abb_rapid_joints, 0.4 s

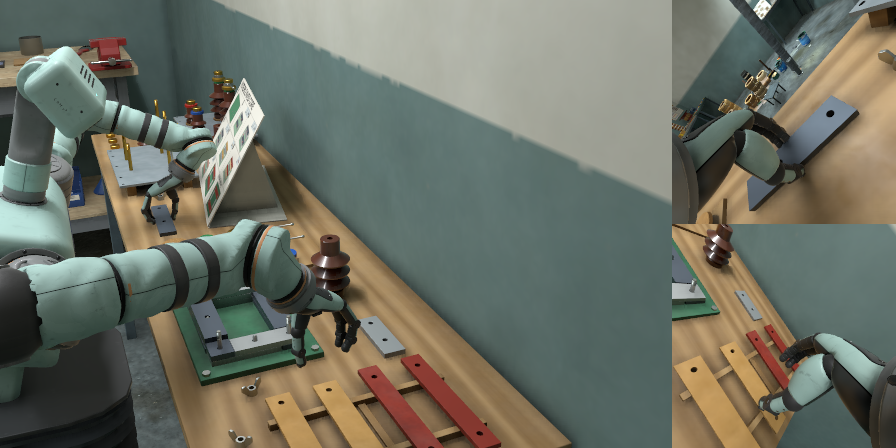R joints 75 127 -56 127 121 -51 27, 451 -372 950, 0 1 -100, 97 26 0, 54, tips 12 6 105, 18 72 105, 4 72 106. L joints 93 102 -97 95 -119 131 -40, 372 518 812, -2 0 -100, 100 -4 -2, 34, tips 13 -16 104, 18 -62 105, 3 -62 105. Torso joints 122. Base. Camera 169 -1143 1493, 34 85 -40, 93 -37 -2
T_ROB_R: MoveAbsJ [75.4,126.6,-55.6,127.5,121.5,-51.4,26.7], vmax, fine, tool0;
T_ROB_R: g_MoveTo 53.5;
T_ROB_R: Set_thumb [12.5,5.9,104.6];
T_ROB_R: Set_index [18.1,71.8,105.3];
T_ROB_R: Set_middle [3.8,72.2,105.6];
T_ROB_L: MoveAbsJ [92.7,101.7,-96.6,95.2,-118.9,130.7,-40.5], vmax, fine, tool0;
T_ROB_L: g_MoveTo 33.6;
T_ROB_L: Set_thumb [12.8,-15.6,104.2];
T_ROB_L: Set_index [17.7,-61.5,105.1];
T_ROB_L: Set_middle [3.5,-62.0,105.0];
Set_torso [121.7];
Set_base [0.0,0.0,0.0];

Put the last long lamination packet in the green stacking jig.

T_ROB_R: MoveAbsJ [75.5,126.8,-55.8,127.5,121.6,-51.2,26.4], vmax, fine, tool0;
T_ROB_R: g_MoveTo 54.1;
T_ROB_R: Set_thumb [12.6,5.3,104.6];
T_ROB_R: Set_index [18.1,72.0,105.3];
T_ROB_R: Set_middle [3.9,73.0,105.6];
T_ROB_L: MoveAbsJ [95.6,103.0,-96.4,96.9,-123.4,136.1,-45.1], vmax, fine, tool0;
T_ROB_L: g_MoveTo 18.6;
T_ROB_L: Set_thumb [14.8,-42.3,96.2];
T_ROB_L: Set_index [17.4,-43.7,100.2];
T_ROB_L: Set_middle [4.1,-52.3,102.2];
